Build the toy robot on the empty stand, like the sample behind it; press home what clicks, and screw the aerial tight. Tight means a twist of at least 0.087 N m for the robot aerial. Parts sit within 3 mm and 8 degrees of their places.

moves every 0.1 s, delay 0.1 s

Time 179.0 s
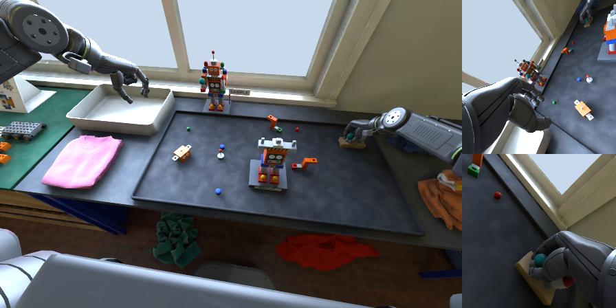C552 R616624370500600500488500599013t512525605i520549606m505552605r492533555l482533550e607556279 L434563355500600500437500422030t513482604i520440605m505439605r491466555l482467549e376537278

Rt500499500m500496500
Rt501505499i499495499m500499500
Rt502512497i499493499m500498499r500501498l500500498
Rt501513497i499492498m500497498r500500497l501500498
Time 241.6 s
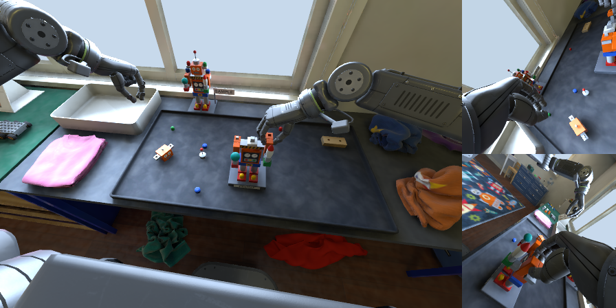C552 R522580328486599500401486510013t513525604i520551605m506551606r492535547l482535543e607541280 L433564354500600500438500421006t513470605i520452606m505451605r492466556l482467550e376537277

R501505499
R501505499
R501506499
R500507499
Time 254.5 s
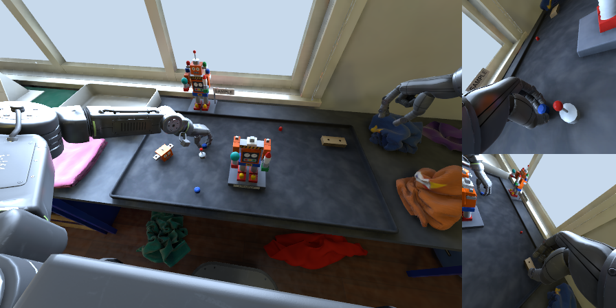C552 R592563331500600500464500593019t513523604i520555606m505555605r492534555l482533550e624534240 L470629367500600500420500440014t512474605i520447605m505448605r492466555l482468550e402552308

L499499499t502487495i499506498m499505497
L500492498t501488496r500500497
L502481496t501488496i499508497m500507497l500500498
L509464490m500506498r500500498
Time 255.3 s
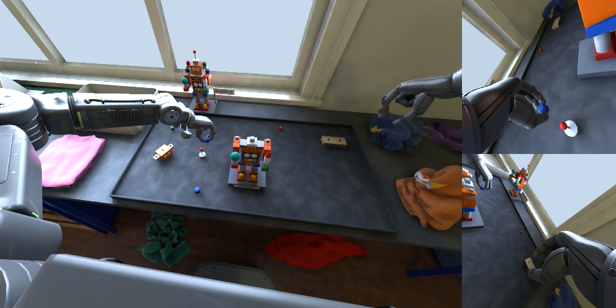C552 R592563331500600500464500593019t513523604i520555606m505555605r492534555l482533550e624534240 L477610361500600500420500440011t513472604i520447605m505449604r491467550l482467545e399542307

L542428456e507464500
L544431453e512464502
L545434452e517464504
L543444455r500499499l500499499e521468506
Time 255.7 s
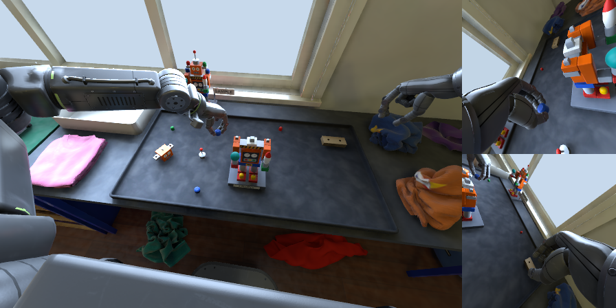C552 R592563331500600500464500593019t513523604i520555606m505555605r492534555l482533550e624534240 L490589347500600501420500440011t513472604i520447605m505449604r492466549l482466544e401531307

L538455460e522472506
L528473470e518480505
L518488479e513488504
L510498487e508497504
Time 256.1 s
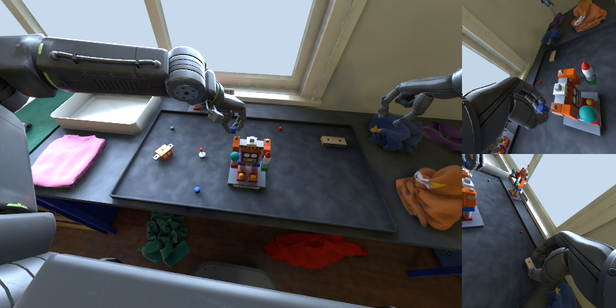C552 R592563331500600500464500593019t513523604i520555606m505555605r492534555l482533550e623534240 L500578337500600501420500440011t513472604i520447605m505449604r492465548l482465543e407524308

Le505501503
hold
hold
L500500499
hold
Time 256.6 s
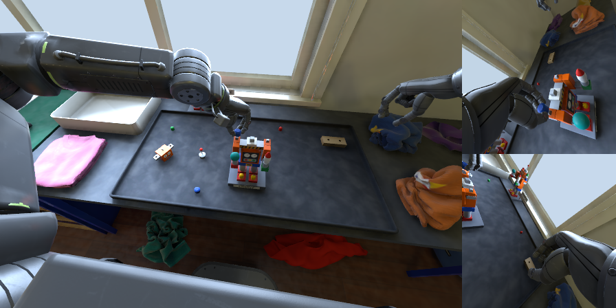C552 R592563331500600500464500593019t513523604i520555606m505555605r492534555l482533550e624535240 L501578335500600500420500440011t513472604i520447605m505449604r492465548l482465543e408524309

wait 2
L499500499
L498501498501500498500
L497503498501500497500
L496505498
L497506499
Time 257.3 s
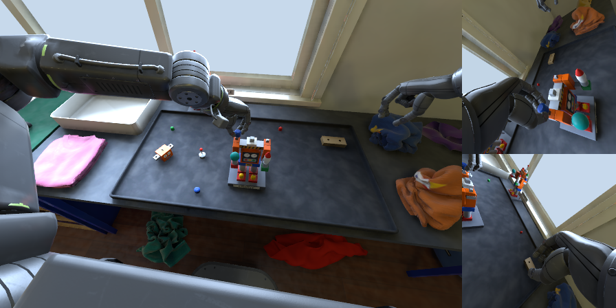C552 R592563331500600500464500593019t513523604i520555606m505555605r492534555l482533550e624535240 L501579335502600501420502440011t513472604i520447605m505449604r492465548l482465543e407525308

L498506499t500488496m500505498r500499499
L499505499
L499504499
L499504499501500500500
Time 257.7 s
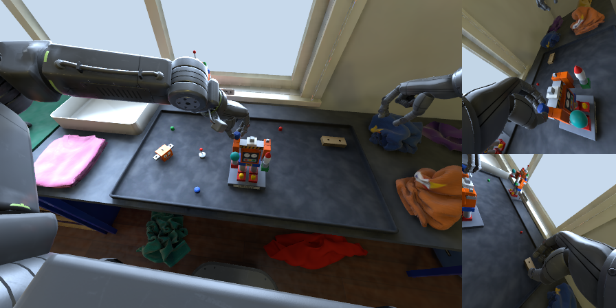C552 R592563331500600500464500593019t513523604i520555606m505555605r492534555l482533550e624535240 L501581335502600501420502440011t512472603i520448605m505448604r492464547l482465543e407526309

L499504499
L499504499
L499503499
hold
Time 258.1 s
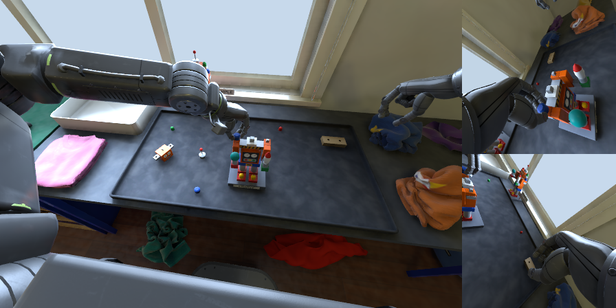C552 R592563331500600500464500593019t513523604i520555606m505555605r492534555l482533550e624535240 L501582335502600502420503440011t512472603i520448605m505448604r492464547l482465543e407527309

hold
hold
Lt501494499i499504499m500503499
Lt501500500i500500501m500501500
Lt500501500i500499500m500499500
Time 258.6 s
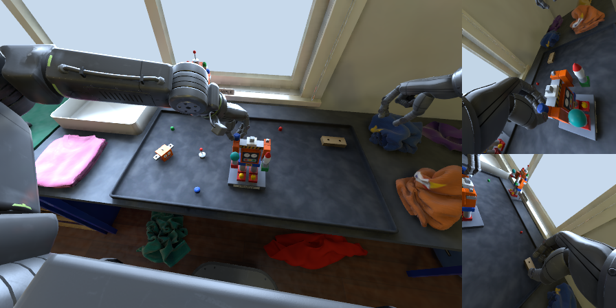C552 R592563331500600500464500593019t513523604i520555606m505555605r492534555l482533550e624535240 L500582335502600502420503440012t512473604i520447605m505448605r492464547l482465543e407527309

Lt500501500i500498500m500498500
Lt500502500i500498500m500497500
Lt500502500i500497500m500497500
Lt500505500i500495500m500495500r500501503l500501503
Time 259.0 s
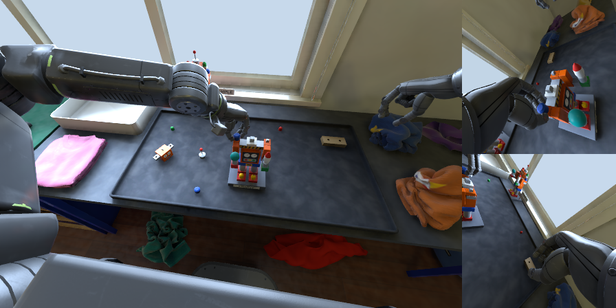C552 R592563331500600500464500593019t513523604i520555606m505555605r492534555l482533550e624535240 L500583335502600502420503440017t512475604i520445605m505446605r492464547l482465543e407527309

Lt501505500i500496500
Lm500497500r500502506l501502505
Ll500501503
L499495499t500502500r500500503l500500502
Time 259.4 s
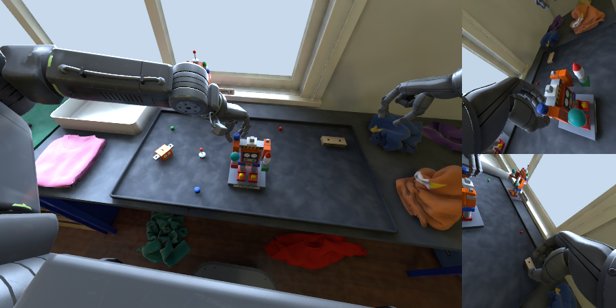C552 R592563331500600500464500593019t513523604i520555606m505555605r492534555l482533550e624535240 L500583335502600502420503440026t512480604i520441605m505441605r492466551l482467547e407527309

L499488500r500500502l500500501
L496480506500502500500t500502500i500498500m500498500r500500502l500500501
L491474516500505500500l500500501
L480480518499509501500l500500501
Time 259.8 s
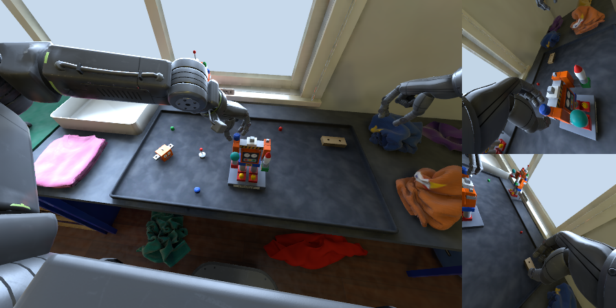C552 R592563331500600500464500593019t513523604i520555606m505555605r492534555l482533550e624535240 L500579336502600502420503440029t512481604i520440605m505440605r492466554l482467548e406525308

L467496511499512501500r500500501l501501502e474507485
L455516495499513501500
L448534477500513501500
L446548464500511501500
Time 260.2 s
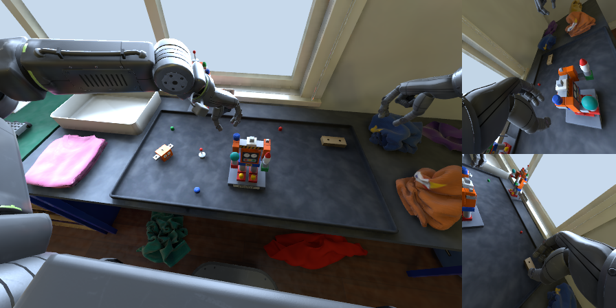C552 R592564331500600500464500593019t513523604i520555606m505555605r492534555l482533550e623535240 L490578339501600500413501450030t512482604i520439605m505439605r492466556l482468550e396529302

L450557456500509501500
L455565455499507501500
L462571457499506501500e471531468
L470573464499505501500
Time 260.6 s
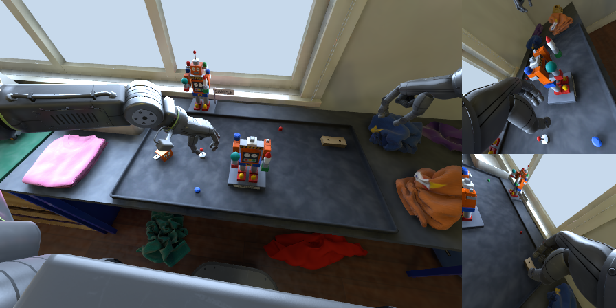C552 R592563331500600500464500593019t513523604i520555606m505555605r492534555l482533550e624535240 L475596327500600501409501459030t512482604i520439605m505439605r492466556l482468550e383540291

L479571473
L486563481
L492550488
L495535493
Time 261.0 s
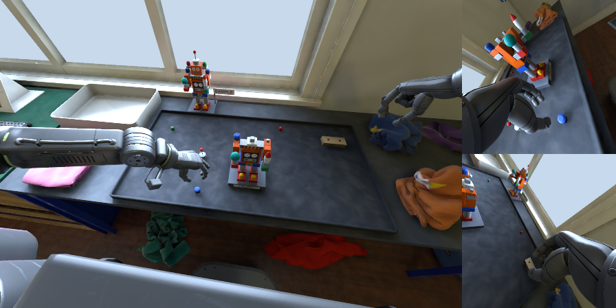C552 R592563331500600500464500593019t513523604i520555606m505555605r492534555l482533550e624535241 L468618319500600500407500462030t512482604i520439605m505439605r492466556l482468550e381548288

L498521496
L499511498
L500505499
hold
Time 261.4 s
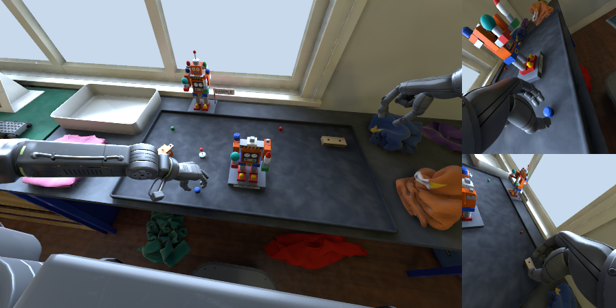C552 R592563331500600500464500593019t513523604i520555606m505555605r492534555l482533550e624535241 L468625318500600500407500462030t512482604i520439605m505439605r492466556l482468550e381550288

hold
hold
L499503500
L499508500500501500500
L500511500
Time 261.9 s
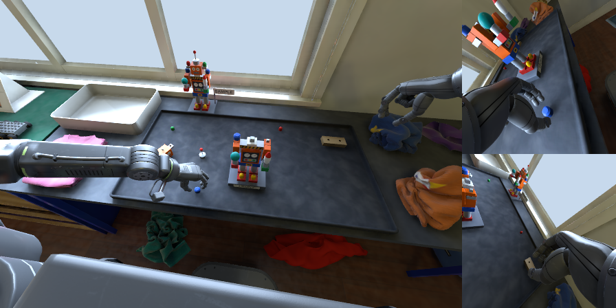C552 R592563331500600500464500593019t513523604i520555606m505555605r492534555l482533550e624535241 L468625318500600500407500462030t512482604i520439605m505439605r492466556l482468550e381551289

L500512500t500498500i500503500m500502500
L500509499t500493500i500508500m500508500
Lt500489500i500512500m500511500
Lt500490500i500508500m500510500
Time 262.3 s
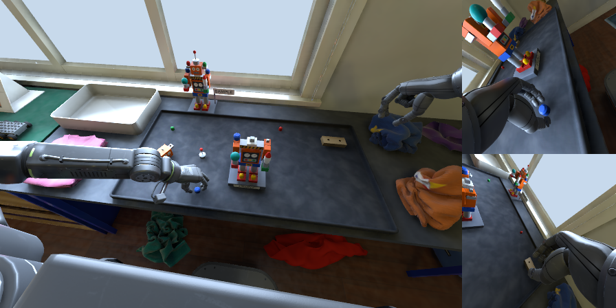C552 R592563331500600500464500593019t513523604i520555606m505555605r492534555l482533550e624534240 L468629318500600499407500463022t512478604i520444605m505444605r492466556l482468550e382552290

Lt500497501i499506500m500504501
Lt501500499i499502499m500500499
Lt501494497i499505498m500502498r500500498l500499499
Lt502487495i499506497m500505497l500500498
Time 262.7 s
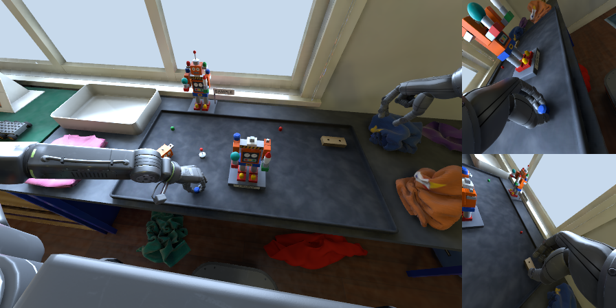C552 R592563331500600500464500593019t513523604i520555606m505555605r492534555l482533550e624535241 L468629318500600500407500463014t512476605i520449606m505449605r492466556l482468550e382552290

L499499499t502486496i499507498r500500497l501500498
L500492499l501500498
L500481499r500500498l501500498
L500461500m500505498r500500498l500500498
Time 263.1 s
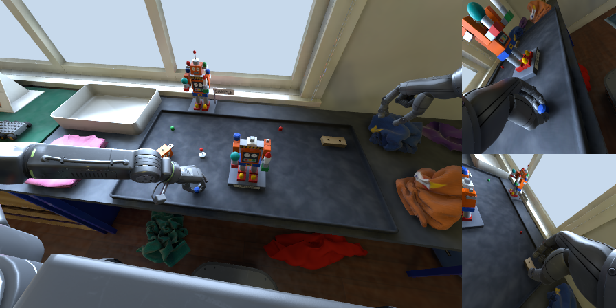C552 R592563331500600500464500593019t513523604i520555606m505555605r492534555l482533550e624534240 L468628318500600500407500463012t513473604i521449605m505449604r492466553l483467548e382551289

L500443500t501488496i498508497r500500498l500500498
L500433500e491475485
L502432501r500500498l500500498e493475489
L511444511
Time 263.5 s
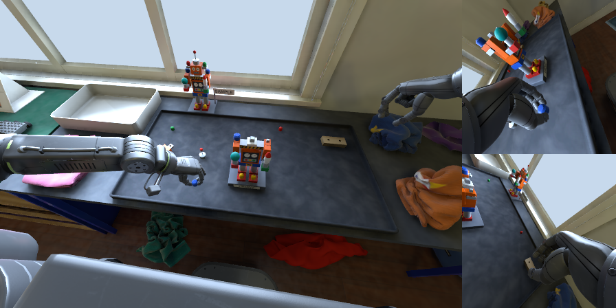C552 R592563331500600500464500593019t513523604i520555606m505555605r492534555l482533550e624534241 L468612318500600500407500463012t512474604i520449605m506449604r492466551l483467546e379545285

L523457525
L538469542i499507498m499505498r500499498l500499499
L549475554e547480554
L557477562e559480557
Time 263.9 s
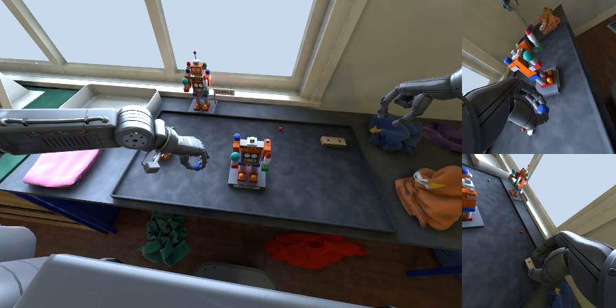C552 R592564331500600500464500593019t513523604i520555606m505555605r492534555l482533550e624535241 L475599327499600499407499463012t512473604i520449605m505449604r492466549l482467544e387539295

L561478565e565484554
L564479565r499499499l500499499e569489549
L566480564e573496544
L568480562e577499538
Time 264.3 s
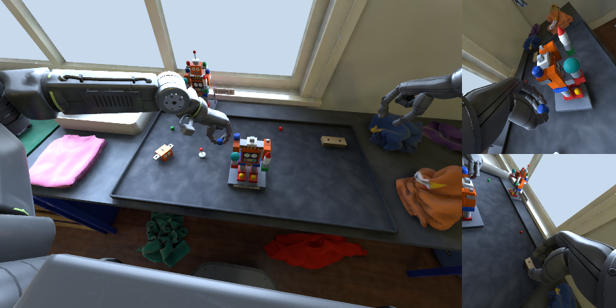C552 R592563331500600500464500593019t513523604i520555606m505555605r492534555l482533550e624535240 L493592346499600499407498464011t512473604i521449605m505449604r492465548l482466543e407534311

L569479559e579502531
L570477549e581501524
L568474535502499499500
L557474507
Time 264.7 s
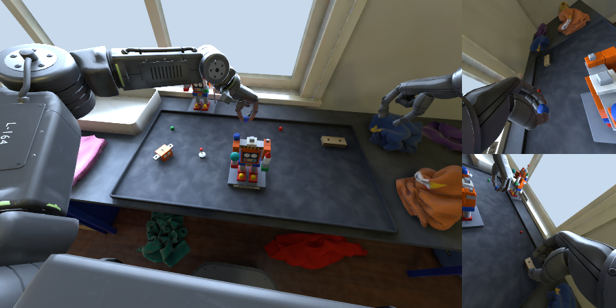C552 R592563331500600500464500593019t513523604i520555606m505555605r492534555l482533550e623535240 L515585363499600498407499464011t512473604i521449605m505449604r491465547l482465543e432534319

L541475478
L520479449e498473494
L502483429501500499500e478467489
L490490423e470468487
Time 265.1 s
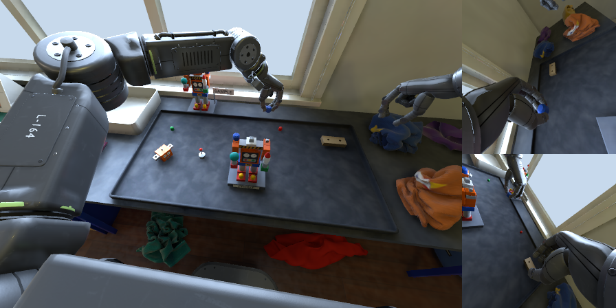C552 R592563331500600500464500593019t513523604i520555606m505555605r492534555l482533550e623534240 L527578357499600500407500463011t512473604i521449605m505449604r491465547l482465543e436527318

L484496428e470475487
L485502444e478484490
L488506461e485492494
L492507477e492497497
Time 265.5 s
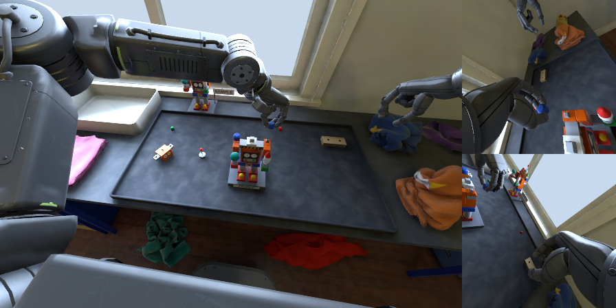C552 R592563331500600500464500593019t513523604i520555606m505555605r492534555l482533550e624535240 L524577337500600501407501463011t512473604i521449605m505449604r491465547l482465543e428520315

L495505487
hold
hold
hold
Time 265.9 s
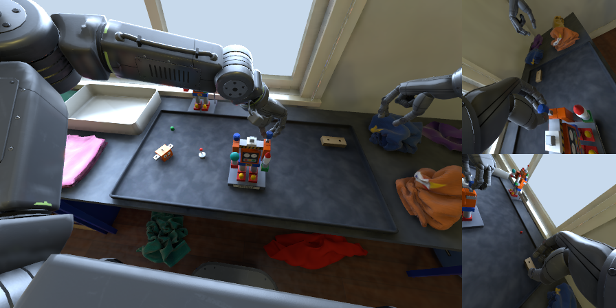C552 R592563331500600500464500593019t513523604i520555606m505555605r492534555l482533550e623535240 L522578333500600500407500463011t512473604i521449605m505449604r491465547l482465543e427520315

L498500499
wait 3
Li498508497r500499500
hold
hold
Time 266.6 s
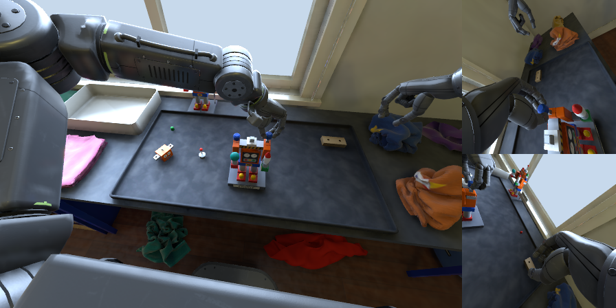C552 R592563331500600500464500593019t513523604i520555606m505555605r492534555l482533550e623535240 L522579333500600500407500463011t512473604i520449605m505449604r491464547l482465543e427520315

L498500499500500499500
L497502498501500497500
L497503498502500496500
L498505498
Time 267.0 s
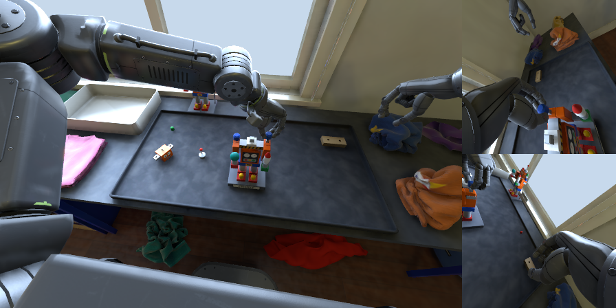C552 R592563331500600500464500593019t513523604i520555606m505555605r492534555l482533550e623535240 L522579332502600501407502463011t512473604i520449605m505449604r491464547l482465543e426520315

L498505498
L499505499
L499504499
L499504499
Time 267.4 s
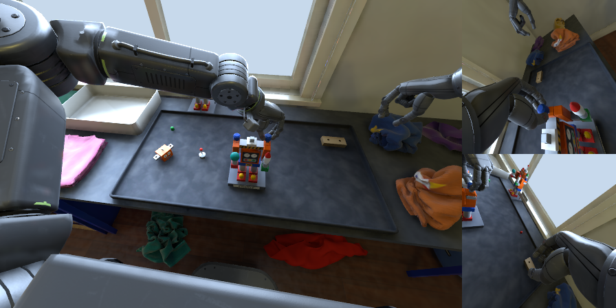C552 R592563331500600500464500593019t513523604i520555606m505555605r492534555l482533550e623535240 L522581332503600502407504463011t512473604i520449605m505449604r491464547l482465543e425521315

L499504499
L499505499
hold
L499504499
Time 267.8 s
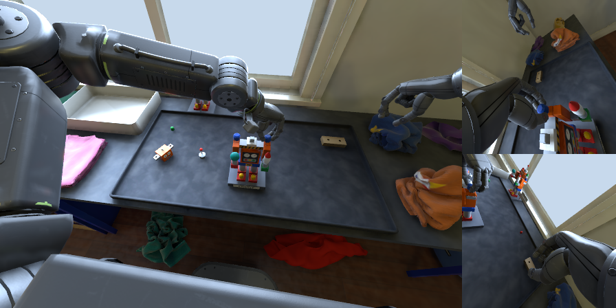C552 R592563331500600500464500593019t513523604i520555606m505555605r492534555l482533550e623535240 L522582332504600502407504463011t512473604i520449605m505449604r491464547l482465543e425522315

hold
hold
hold
R494495499501498500500 Lt501494499i499504499m500502499
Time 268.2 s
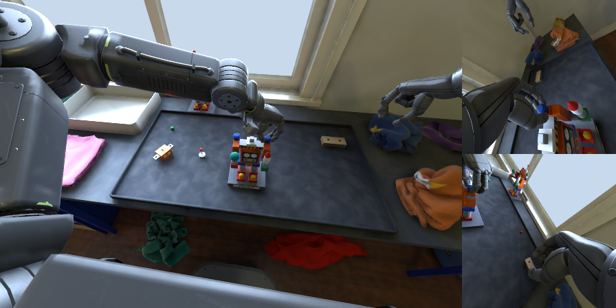C552 R592563331500600500464500593019t513523604i520555606m505555605r492534555l482533550e623535240 L522582332504600502407504463011t512473603i520449605m505449604r491464547l482465543e425522315

R486492499501494500500 Lt500501500i500501500m500501500
R469490498501486500500 Li500499500m500499500
R451492498502478501500 Lt500501500i500498500m500498500
R432498497502470501500 Lt500502500i500498500m500497500
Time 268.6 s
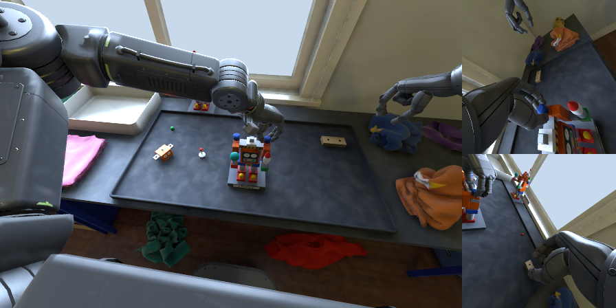C552 R587562331500600500457500590019t513523604i520555606m505555605r492534555l482533550e623533243 L522582332503600502407504463014t512475604i520448605m505448605r491464547l482465543e425522315

R420503497502464502500e489487533 L498499499t500503500i500497500m500497500
R412509497503460502500 L498494500t500505500i500493499m500494500r500502502l500500502
R410513496502459503500 L497489502500502500500t501500500i500498499m500499500r500502503
R409517496502458504500 L493485510500507499500i499500500r500503504l500501502
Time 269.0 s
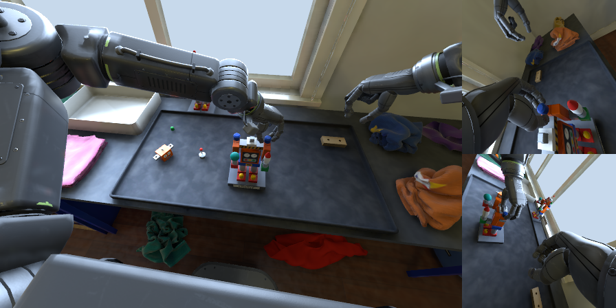C552 R564563331498600502427497568019t513523604i520555606m505555605r492534555l482533550e619529254 L522582332503600502407504463023t512478604i520443605m505443605r492465548l482465544e425522315

R411520496502459504500e472500558 L485483517500515498500i500502501r500501505l501502504
R418523497502463504500e470504556 L468483518501524497500t500499501l500501503
R429524498501468504500e470506550 L452484513501532496500t500500501i500501500l500500503
R446522497501476503500 L443489502501532496500r500500502l500500501
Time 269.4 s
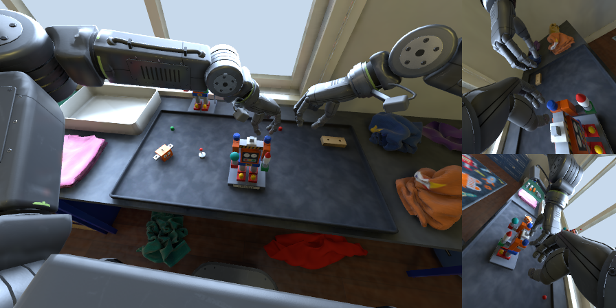C552 R538569330494600503405494532019t513523604i520555606m505555605r492534555l482533550e611530270 L517577337505600501403505478020t513477604i520444606m505445605r492467553l482467548e417527314

R463519497500483502500 L444493491501528497500l500500501
R478514497 L455498486500521498500l500500501
R489509498500495501500 L467501486500514499500
R495505499 L480502490500509500500l501500501
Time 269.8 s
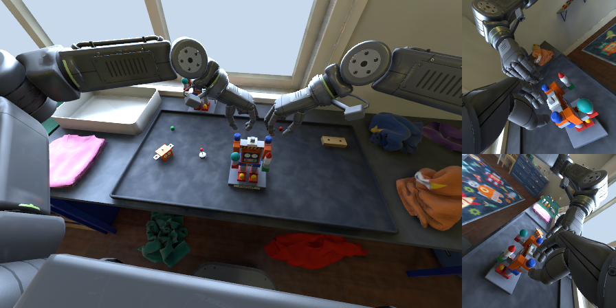C552 R526574330492600501401492514019t513523604i520555606m505555605r492534555l482533550e607532277 L501575335509600500401509507019t512477605i520445605m505445605r492467555l482467549e405535309

L488502494500505500500
hold
hold
hold
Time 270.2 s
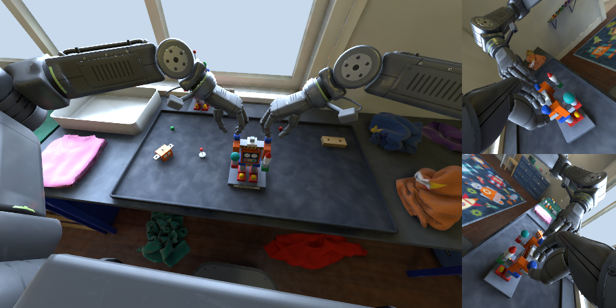C552 R525576330491600501401491513019t513523604i520555606m505555605r492534555l482533550e606532278 L497576334509600499401509513019t512477605i520445605m505445605r492467555l482467550e403536308

hold
hold
hold
hold
L501499499
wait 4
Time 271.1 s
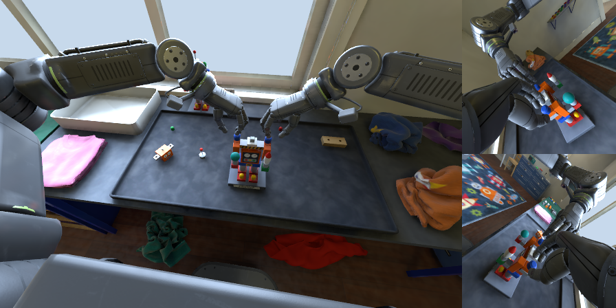C552 R525575330491600501401491513019t513523604i520555606m505555605r492534555l482533550e606532278 L497576334509600499401509513019t512477605i520445605m505445605r492467555l482467550e403536308

Lt504499500i500496501m501499501
Lt524488497i501484501m501490503r500501504l500500501
Lt539472487i503457493m501464503r499493528l500501511
Lt539457473i502446481m499440490r495458545l494483533
Lt518451464i501456479m498442481r494420528l484448532
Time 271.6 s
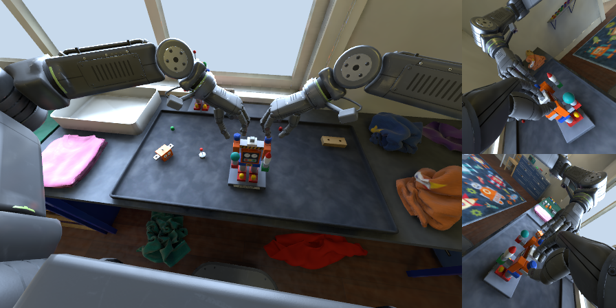C552 R525575330491600501401491513019t513523604i520555606m505555605r492534555l482533550e606532278 L497576334509600499401509513033t551454595i522406601m506411608r491461584l482467563e403536308

Lt496458467i500478485m498464481r495419499l484431510
Lt490476481i500492493l486447491
Rm500503501 Lt493492494i500504503m499493494
Lt500505506i498537515m499513507r500503503l498496496
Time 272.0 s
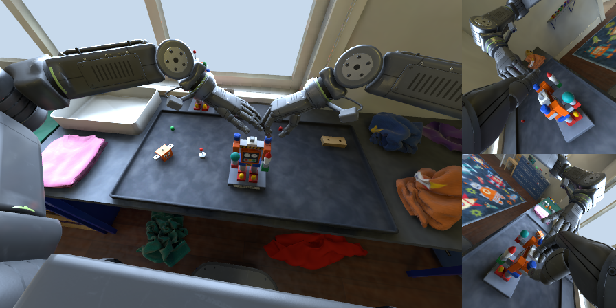C552 R525575330491600501401491513018t513523604i520555606m505553604r492534555l482533550e606532278 L497576334508600499401508513018t550414563i522385586m504382596r486381584l465400575e403536308

Rm500504501 Lt498515514i496572500m500560505r502540518l502515509
Rm500504501 Lt489523519i495572469m500583475r505579501l511552510
Rm500501500 Lt479525517i497543455m501565453r506579462l517567482
Rm500499500 Lt483516509i498513468m500527452r504549451l514550462
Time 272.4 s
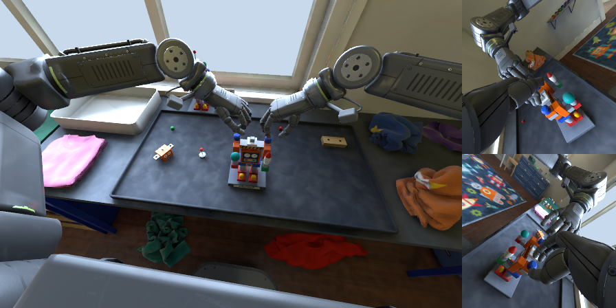C552 R525576330491600501401491513020t513523604i520555606m505557605r492534555l482533550e606532278 L497576334509600499401509513000t540435582i517464568m504463578r490457587l473449584e403536308

Lt489509504r502513466l508519462
Lt497503500i500500495m500500492r500500490l503501482
Lt499503500r500499495
Rt504501500i501504500m500501500 Lt499502500r500499496l500500498
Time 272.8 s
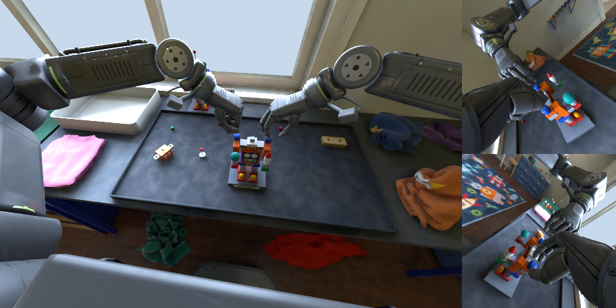C552 R525575330491600501401491513020t513523604i520555606m505556605r492534555l482533550e606532278 L497576334509600499401509513000t530443585i517465554m504466554r492469552l482469547e403536308

Rt523511498i502521500m500510503r500499505l500500501
Rt539527488i502540494m500538502r498507528l500499511
Rt539542474i502554481m499554494r495541545l493518534
Rt519549464i500541480m498559479r492578528l484554531
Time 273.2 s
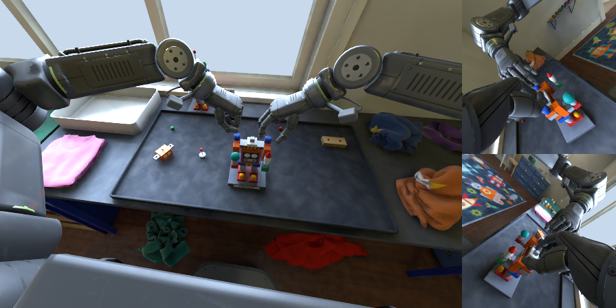C552 R525575330491600501401491513034t550545595i522593601m505589609r490540584l482533564e606532278 L497576334509600499401509513000t529445585i517465554m504466554r492469550l481469545e403536308

Rt498541467i500526482r495578502l482565513
Rt489526479i500511490m499518485l488551491
Rt495509491i500499501m500504496l496521489
Rt499498503i498463517m500481512r501496503l500505496
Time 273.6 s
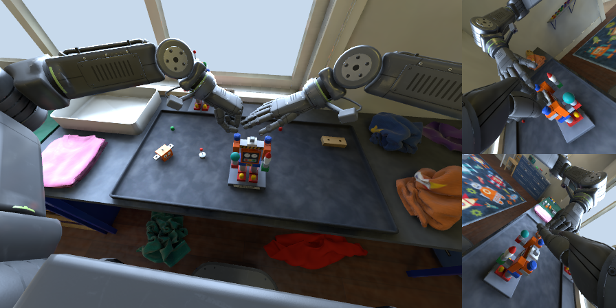C552 R525575330491600501401491513023t550586562i522616586m504627588r485617587l465599576e606532278 L497576334509600499401509513000t529445585i517465554m504466554r492469550l481469545e403536308

Rt498486514i496426503m500434514r503455515l503485509
Rt489478520i496424468m501410483r506420493l511448507
Rt480475518i497454453m501430453r506425460l516434479
Rt482481510m501470452r505458451l512451461
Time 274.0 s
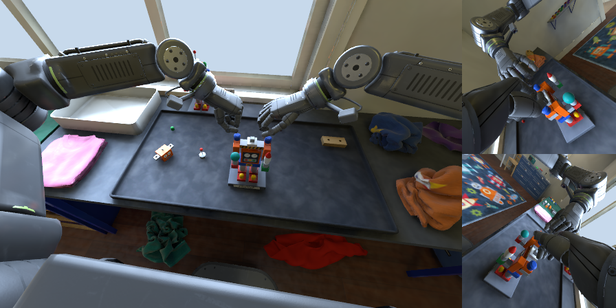C552 R525576330491600501401491513000t541566581i518535566m504537580r490540584l474549584e606532278 L497576334509600499401509513000t529445585i517465554m504466554r492469550l481469545e403536308

Rt489490505m500496475l507482463
Rt497496501l503500483
Rt499498501m500500498r500501495l501501495
R500502499 L500502499e500499500
